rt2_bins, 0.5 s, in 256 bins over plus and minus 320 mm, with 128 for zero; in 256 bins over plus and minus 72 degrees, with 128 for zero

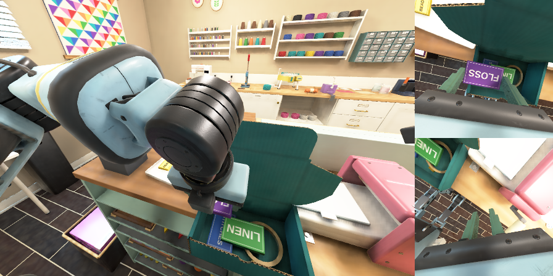R 400 -238 1021, 0 0 -100, 77 -64 0, 24. L 409 74 987, 34 1 -94, 1 -100 -1, 82. Base. Head 18 30. Camera 229 28 1238, 82 27 -50, 31 -95 0

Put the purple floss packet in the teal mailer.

0 128 128 128 128 128 128 199 130 102 101 128 128 129 87 128 128 128 128 128
